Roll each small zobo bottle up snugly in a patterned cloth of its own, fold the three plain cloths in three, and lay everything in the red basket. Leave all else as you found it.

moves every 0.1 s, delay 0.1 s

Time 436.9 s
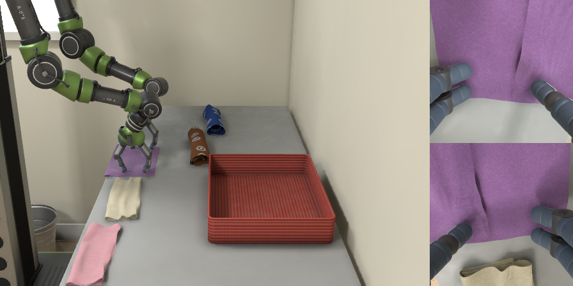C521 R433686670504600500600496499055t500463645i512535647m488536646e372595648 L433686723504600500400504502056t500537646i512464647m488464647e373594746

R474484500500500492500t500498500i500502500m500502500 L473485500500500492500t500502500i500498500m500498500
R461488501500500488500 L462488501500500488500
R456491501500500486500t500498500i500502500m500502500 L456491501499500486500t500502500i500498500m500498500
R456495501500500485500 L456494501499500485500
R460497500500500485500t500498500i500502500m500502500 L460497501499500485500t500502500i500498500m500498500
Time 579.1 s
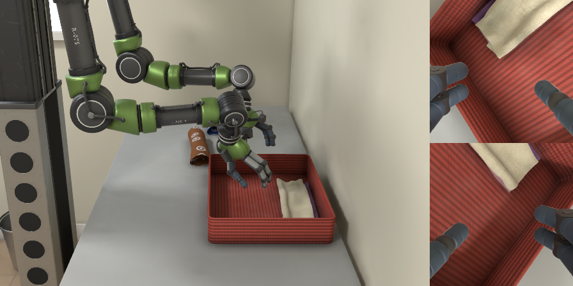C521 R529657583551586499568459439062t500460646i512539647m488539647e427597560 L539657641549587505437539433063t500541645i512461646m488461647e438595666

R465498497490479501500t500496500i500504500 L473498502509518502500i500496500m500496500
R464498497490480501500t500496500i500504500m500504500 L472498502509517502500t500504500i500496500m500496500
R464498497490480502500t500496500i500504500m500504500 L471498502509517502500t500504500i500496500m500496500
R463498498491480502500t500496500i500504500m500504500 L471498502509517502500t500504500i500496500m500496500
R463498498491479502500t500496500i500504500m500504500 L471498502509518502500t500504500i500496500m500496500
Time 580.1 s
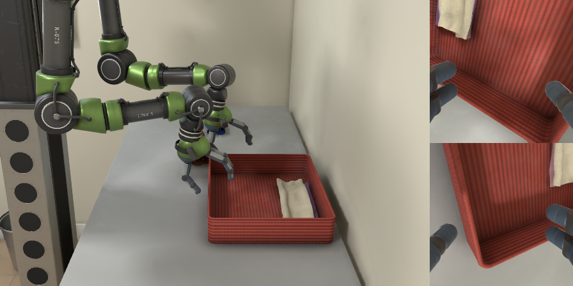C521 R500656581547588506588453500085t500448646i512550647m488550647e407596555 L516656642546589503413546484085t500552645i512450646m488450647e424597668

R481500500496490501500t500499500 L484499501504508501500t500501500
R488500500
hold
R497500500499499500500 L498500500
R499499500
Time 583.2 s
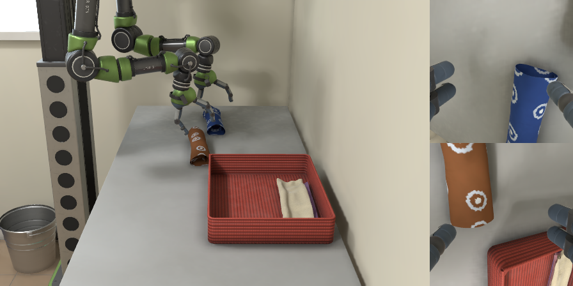C521 R487656700545589506588455512087t500447646i512551647m488552647e395595672 L505656761545589503411545494088t500553646i512448646m488448647e413597788

B497547500
B498541500
B498535500
B498529500
B498522500
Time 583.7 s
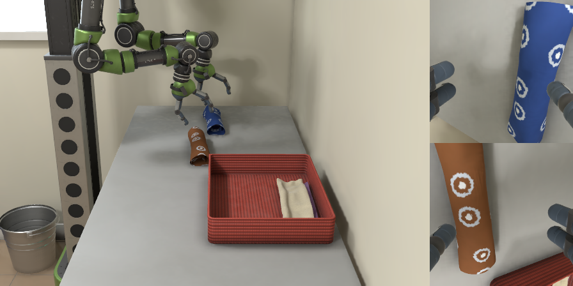C521 R486656723545589506588454512087t500447646i512551647m488552647e394595696 L503656784545589503411545494088t500553646i512448646m488448647e412597812

B499515500
B500508500
hold
hold
hold
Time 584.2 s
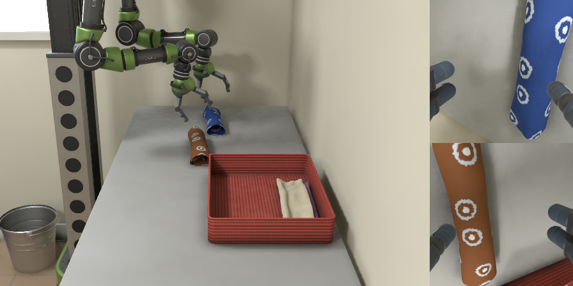C521 R485656731545589506588454512087t500447646i512551647m488552647e394595703 L503656792545589503411545494088t500553646i512448646m488448647e412597819

hold
L498499501
hold
hold
hold
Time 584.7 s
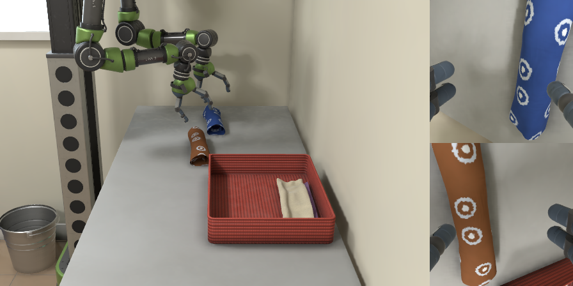C521 R485656731545589506588454512087t500447646i512551647m488552647e394595703 L503656792545589503411545494088t500553646i512448646m488448647e412597819

hold
R499503499500500502500 L498505498500500502500
R499507499500500504500 L497511496500499505500
R499514499499500507500 L496520494499499508500
R500519499499500509500 L495526492499499511500
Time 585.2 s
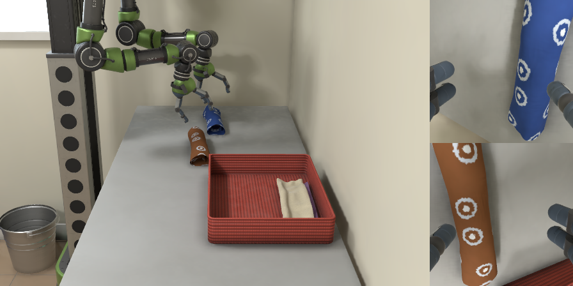C521 R485657731544590506589456512087t500447646i512552647m488552647e394595704 L503657791544590503410544494088t500553646i512448646m488448647e412597819

R500523499498500510500 L496529492499499512500
R501525499498500511500 L496530493499499513500t500499500i500501500
R500527499498500511500 L497529495499499513500i500501500
R500528499499500511500 L498529497499499513500
R500529500499500511500t500504500i500497500m500497500 L499527499499499513500t500496500i500503500m500502500
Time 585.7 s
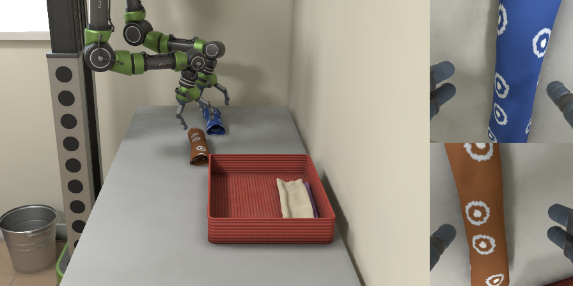C521 R486665730533594504594467513087t500447646i512552647m488552647e402597706 L501668789530595503405530492087t500553645i512449646m488448647e421596816

R499531500499500511500t500502500i500498500m500498500 L500527500499500514500t500498500i500502500
R500531501499500511500t500506500i500495500m500495500 L501526500499500514500t500495500i500504500m500503500
R500531500499500510500t500501500i500499500m500499500 L501525500499500513500t500499500i500501500
R501527500499500509500t500503500i500498500m500497500 L501521500499500511500t500501500
R500522500499500507500t500498500i500501500m500501500 L500516500499500509500t500502500i500499500
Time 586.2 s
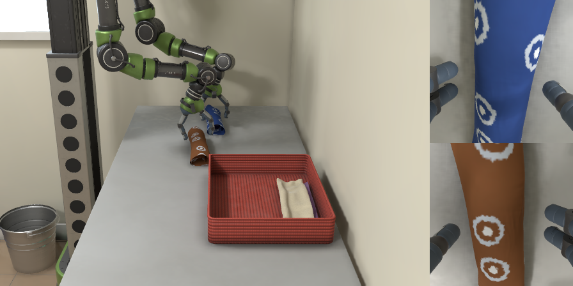C521 R485679730516599502598483513080t500452646i512548647m488548647e413597709 L501680788510599501401510491080t500548645i512452646m488451647e435594812

R500514500 L500510500499500506500t500501500
Rm500501500
hold
hold
hold
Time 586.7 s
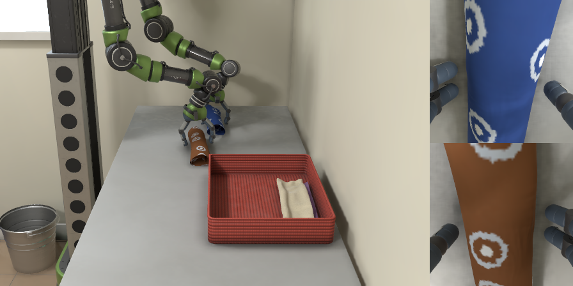C521 R486685730510599502599490513082t500450646i512549647m488549647e419597711 L501685788502600500400502491082t500550645i512451646m488451647e442591811

hold
R499499500t500501500i500499500m500499500 Lt500499500i500501500
R498499500t500505500i500496500m500496500 Lt500494500i500505500m500503500
Ri500495500m500495500 Lt500495500m500504500
Rt500504500m500495500 Lt500496500i500505500m500504500
Rt500503500m500498500 Lt500499500i500501500m500500499
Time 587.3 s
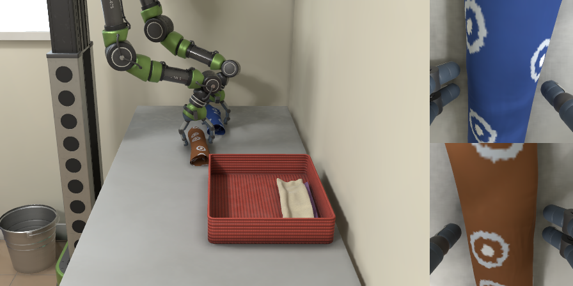C521 R486685730510599502599490513077t500452646i512547647m488547647e419597711 L501685788502600500400502491077t500547646i512454646m488452647e442591811

Rt500508500i500494500m500494500 Lt500494500i500504500m500504500
Rt500502500i500498500m500498500 Lt500499500i500501500m500502500
Rt500506499i500494499m500494499 Lt500496500i500504500m500504500
Rt500500499i500499500m500499500 Lt500499500m500503500
Ri500499500m500499500 Lt500496500i500503500
Rt500498500 Lt500491499i500507500m500506500
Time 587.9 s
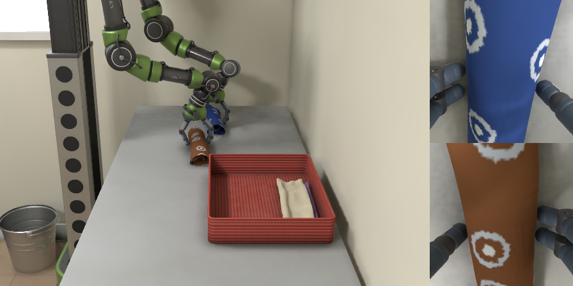C521 R485685730510599502599490513062t500460645i512539646m488539646e419597711 L501685788502600500400502491066t500541646i512459646m488458647e442591811

Rt500502500i500497500m500497500 Lt500497500i500503500m500504500
Rt500504500 Lt500497500i500503500
Rt500503500 Lt500493499i500507499m500507499
Rt500505500i500496500m500496500 Lt500492499
Rt500508499i500493499m500493499 Lt500492498i500507499m500507499
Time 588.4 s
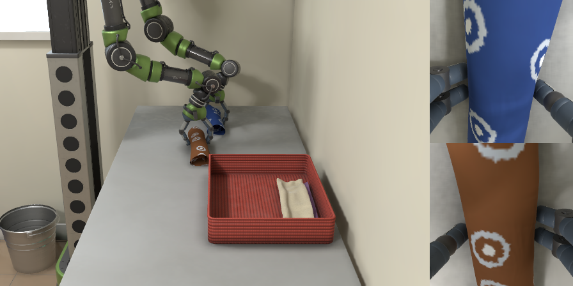C521 R485685730510599502599490513058t500462645i512538647m488538647e419597711 L501685788502600500400502491054t500535645i512464646m488463647e442591811

Rt500513498i500490499m500490499 Lt500493499
Rt500513498i500489499m500489499 Lt500491498i500508499
Rt500513498 Lt500487498i500511499m500509499
Ri500488498m500489498 Lt500497500i500503500m500503500
Rt500513498 Lt500492499i500507499m500507499
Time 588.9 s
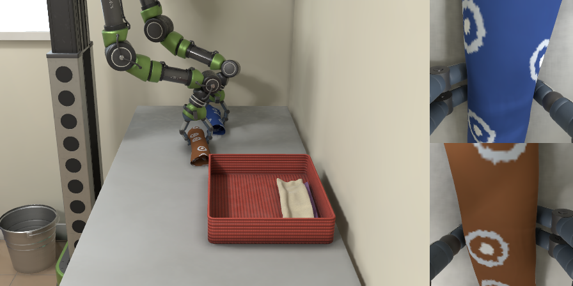C521 R485684730510599502599490513052t500466645i512535647m488534647e419597711 L501685788502600500400502491053t500534645i512464646m488465646e442591811

Lt500487497i500511498m500511498
Lt500486497
hold
hold
hold
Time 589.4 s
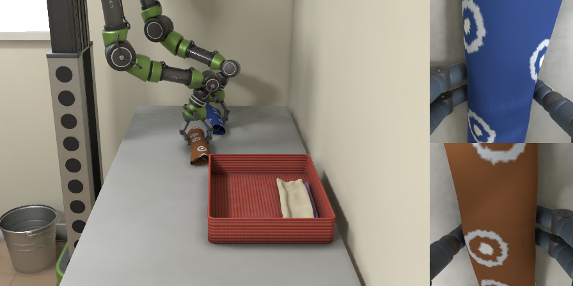C521 R485684730510599502599490513051t500466645i512535647m488534646e419597711 L501685788502600500400502491053t500534645i512464646m488465646e442591811

R499496500500500499500
R498493500500500497500
R498488500500500496500
R498485501501501495500
R499483501501501495500
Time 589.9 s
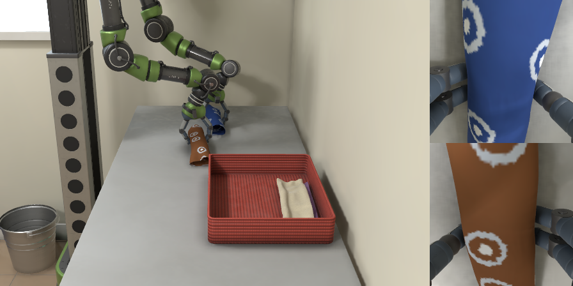C521 R485683730513599502598487513052t500465645i512535646m488534646e417597710 L501685788501600500400502491053t500534645i512464646m488465646e442591811

R499482501501501494500t500514497
R499482500500501494500
R499482500500501494500
R498484500500501495500
R498486500501501495500
